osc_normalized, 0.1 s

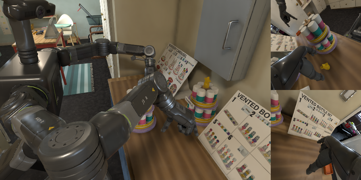R 534 -307 215, 0 0 -100, 91 -42 0, 72, tips 15 -12 123, 15 106 124, 6 43 74, -10 40 66, -22 39 59. L 560 146 125, 0 0 -100, 21 98 0, 83, tips 15 3 125, 24 -95 127, 6 -96 126, -10 -40 66, -21 -39 60. Base. Camera 277 -700 675, 20 82 -53, 97 -24 -2

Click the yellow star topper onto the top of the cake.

[0.000, 0.000, 0.000, 0.000, 0.000, 0.000, -0.50, 0.000, 0.000, 0.000, 0.000, 0.000, 0.000, 0.000, 0.000, 0.000, 0.000, 0.000, 0.000, 0.000, 0.000, 0.000, 0.000, 0.000, -0.009, 0.000, 0.000, 0.000, -0.41, 0.001, -0.018, 0.001, 0.000, 0.025, 0.001, 0.000, 0.032, 0.000, 0.000, 0.000, 0.000, 0.000, 0.000, 0.000, 0.000, 0.000, 0.000]
